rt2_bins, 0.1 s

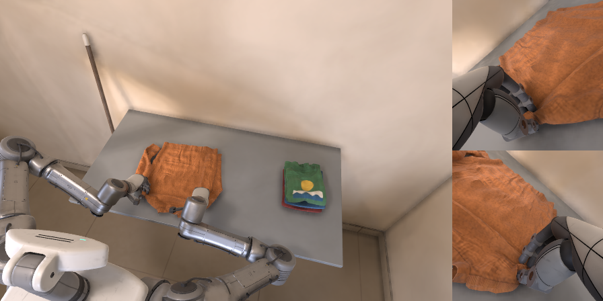R 513 -131 20, 3 1 -100, 99 11 3, 10, tips 16 37 134, 25 62 135, 7 64 135, -11 64 131. L 512 122 20, 3 -1 -100, -99 10 -3, 11, tips 16 -35 135, 24 -62 135, 7 -63 135, -11 -64 131. Base. Camera 2 -356 1104, 60 13 -79, 23 -97 1

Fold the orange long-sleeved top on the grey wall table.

0 127 128 128 128 128 128 198 128 126 127 128 129 128 128 128 128 128 129 128 127 128 128 128 128 128 226 128 127 128 128 127 127 128 128 128 128 128 128 128 128 128
